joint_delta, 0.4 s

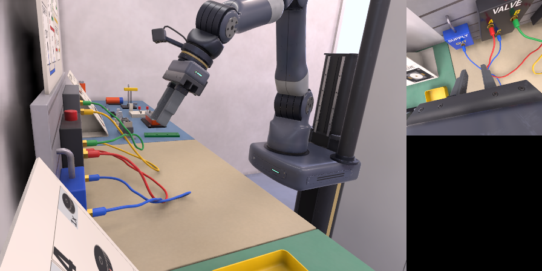R joints -24 31 77 -17 46 33, 604 195 1094, 51 0 -86, 0 -100 0, 32. Torso joints 532. Base. Camera 755 705 1209, -42 -86 -27, -90 42 7

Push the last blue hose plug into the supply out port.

R501433529511539484500 B500500500
